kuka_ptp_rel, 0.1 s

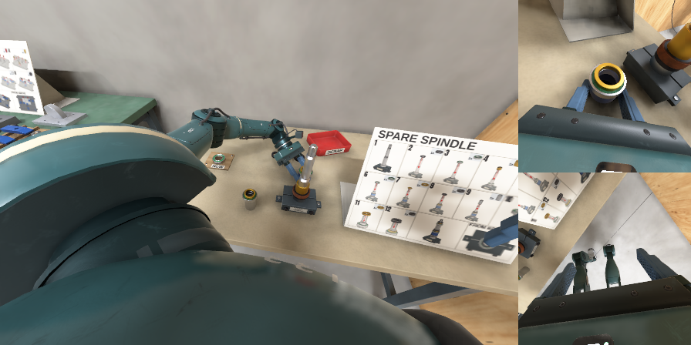R joints 110 44 -89 113 -71 98 -109, 387 -155 275, 0 0 -100, 0 -100 0, 110. L joints 67 45 -91 47 -33 78 -111, 526 274 17, -6 -82 -57, -100 7 -1, 51. Torso joints 336. Base. Head 46 46. Camera 85 58 505, 48 50 -72, 72 -69 0

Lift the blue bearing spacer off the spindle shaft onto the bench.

R: PTP_REL {A1 0.02, A2 0.02, A3 0.01, A4 0.05, A5 0.01, A6 0.00, A7 0.03}
L: PTP_REL {A1 -0.04, A2 -0.02, A3 0.03, A4 -0.10, A5 0.03, A6 0.06, A7 -0.08}
L: GRIP(68.7)
